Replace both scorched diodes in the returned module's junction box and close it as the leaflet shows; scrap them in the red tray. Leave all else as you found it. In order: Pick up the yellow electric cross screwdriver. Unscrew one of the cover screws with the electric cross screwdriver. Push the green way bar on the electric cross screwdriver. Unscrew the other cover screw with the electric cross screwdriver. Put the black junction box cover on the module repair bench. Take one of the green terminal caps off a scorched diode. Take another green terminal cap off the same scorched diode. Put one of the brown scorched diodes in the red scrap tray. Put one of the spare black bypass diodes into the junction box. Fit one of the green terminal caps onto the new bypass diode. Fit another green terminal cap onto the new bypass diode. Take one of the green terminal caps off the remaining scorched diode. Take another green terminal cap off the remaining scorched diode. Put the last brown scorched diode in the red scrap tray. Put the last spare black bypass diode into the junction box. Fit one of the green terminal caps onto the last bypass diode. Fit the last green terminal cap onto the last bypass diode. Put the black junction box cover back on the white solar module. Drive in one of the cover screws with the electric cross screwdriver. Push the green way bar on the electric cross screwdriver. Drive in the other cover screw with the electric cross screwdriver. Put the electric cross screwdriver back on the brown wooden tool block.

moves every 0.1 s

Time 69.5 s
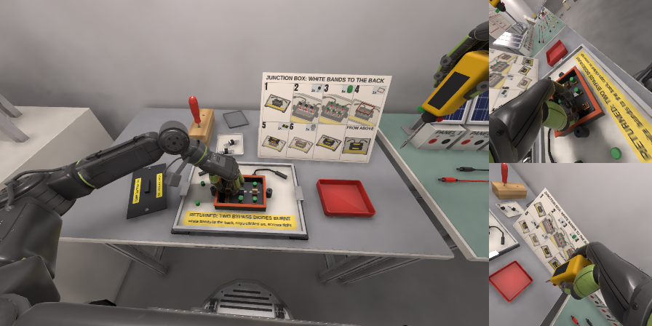C548 R599537336500600500472500596036t517520624i522571626m504571625r488566621l472567609e626536258 L485613327504600500400504505016t515468624i524437625m506437625r490459566l479461559e392578299 E504548

Lt500502500
Li500505500m500504500
Lt500501501i499500500m500499500
Lt500496499i499502499m500501499r500500499
Lt501492498i499503498m500503498r500500497l501499498
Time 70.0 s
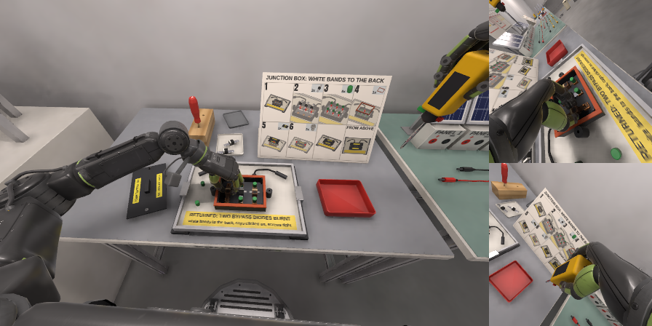C548 R599537336500600500472500596036t517520624i522571626m504571625r488566621l472567609e626536258 L485613326504600500400504505014t515468624i523439625m506439625r490459566l479461559e392578299 E504548

Lt501490497i500505498m500505498
Lr500500497l501499497
Lr500500497
Li499505499l500500498
Lr500500497l500500498
hold
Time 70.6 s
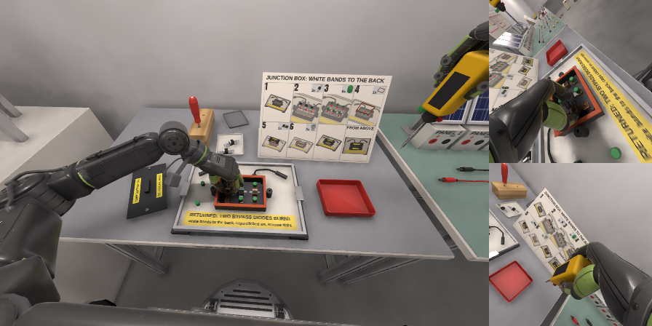C548 R599537336500600500472500596036t517520624i522571626m504571625r488566621l472567609e626536258 L485613326504600500400504505012t515466623i524440625m507439625r490459560l479460555e392578298 E504548

Lr500499497l500499498
L498497499
L498491499r500499498l500499498
L499484499
